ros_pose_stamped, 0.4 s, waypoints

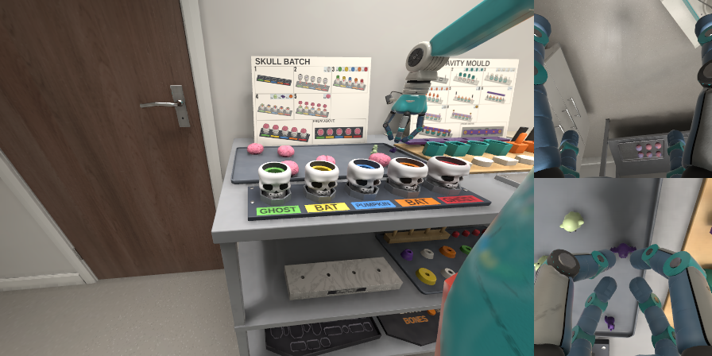R 290 -749 55, 0 1 -100, -98 -22 -1, 21, tips 0 -17 123, 17 0 123, 0 17 123, -17 0 123. L 396 370 265, 0 0 -100, 0 -100 0, 126, tips 0 73 123, 73 0 123, 0 -73 123, -73 0 123. Base. Head -41 29. Camera 145 -60 214, 66 -58 -48, -66 -75 0
right_pose: {position: {x: 0.2896, y: -0.7495, z: 0.0547}, orientation: {x: -0.780, y: 0.626, z: 0.002, w: 0.006}}
right_gripper: {position: 0.0209}
right_thumb: {thumb_x: 0.0000, thumb_y: -0.0172, thumb_z: 0.1231}
right_index: {index_x: 0.0171, index_y: 0.0000, index_z: 0.1235}
right_middle: {middle_x: 0.0000, middle_y: 0.0171, middle_z: 0.1227}
right_ring: {ring_x: -0.0170, ring_y: 0.0000, ring_z: 0.1234}
left_pose: {position: {x: 0.3959, y: 0.3702, z: 0.2653}, orientation: {x: 1.000, y: 0.001, z: -0.001, w: 0.000}}
left_gripper: {position: 0.1261}
left_thumb: {thumb_x: 0.0000, thumb_y: 0.0727, thumb_z: 0.1231}
left_index: {index_x: 0.0728, index_y: 0.0000, index_z: 0.1231}
left_middle: {middle_x: 0.0000, middle_y: -0.0728, middle_z: 0.1231}
left_ring: {ring_x: -0.0728, ring_y: 0.0000, ring_z: 0.1231}
base: {forward: 0.0000, left: 0.0000, turn_left: 0.000}
head: {pan: -0.722, tilt: 0.498}

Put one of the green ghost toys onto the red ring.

right_pose: {position: {x: 0.2891, y: -0.7493, z: 0.0267}, orientation: {x: -0.790, y: 0.614, z: 0.003, w: 0.005}}
right_gripper: {position: 0.0212}
right_thumb: {thumb_x: 0.0000, thumb_y: -0.0164, thumb_z: 0.1231}
right_index: {index_x: 0.0172, index_y: 0.0000, index_z: 0.1235}
right_middle: {middle_x: 0.0000, middle_y: 0.0173, middle_z: 0.1228}
right_ring: {ring_x: -0.0168, ring_y: 0.0000, ring_z: 0.1233}
left_pose: {position: {x: 0.3959, y: 0.3703, z: 0.2653}, orientation: {x: 1.000, y: 0.001, z: -0.001, w: 0.001}}
base: {forward: 0.0001, left: 0.0000, turn_left: 0.000}
